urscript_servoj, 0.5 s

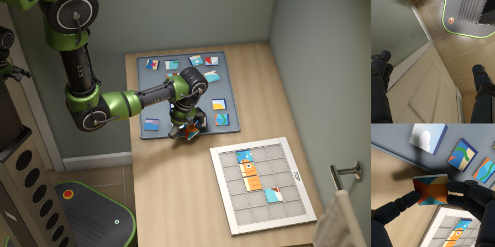R joints 31 -7 92 -5 -110 -10, 347 -385 863, 22 -10 -97, 91 -35 24, 38, tips 0 -28 129, 12 27 131, -12 27 131. L joints 3 -44 123 0 -108 -1, 156 226 914, 21 1 -98, -98 -5 -21, 126, tips 0 75 145, 12 -74 147, -12 -74 147. Torso joints 801. Base. Camera -559 -907 2253, 53 31 -79, 51 -86 0
servoj([0.5365, -0.1259, 1.6041, -0.0866, -1.9258, -0.1740]) # right
rq_move(179) # right
set_thumb([0.000, -0.028, 0.129]) # right
set_index([0.012, 0.027, 0.131]) # right
set_middle([-0.012, 0.027, 0.131]) # right
servoj([0.0610, -0.7623, 2.1545, -0.0055, -1.8785, -0.0089]) # left
rq_move(0) # left
set_thumb([0.000, 0.075, 0.145]) # left
set_index([0.012, -0.074, 0.147]) # left
set_middle([-0.012, -0.074, 0.147]) # left
set_torso([0.801])
set_base([0.000, 0.000, 0.0000])

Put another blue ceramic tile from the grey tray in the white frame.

servoj([0.8964, 0.0605, 1.3899, -0.5724, -1.6258, -1.0980]) # right
rq_move(209) # right
set_thumb([0.000, -0.022, 0.127]) # right
set_index([0.012, 0.023, 0.129]) # right
set_middle([-0.012, 0.022, 0.130]) # right
servoj([0.0601, -0.7623, 2.1544, -0.0055, -1.8785, -0.0078]) # left
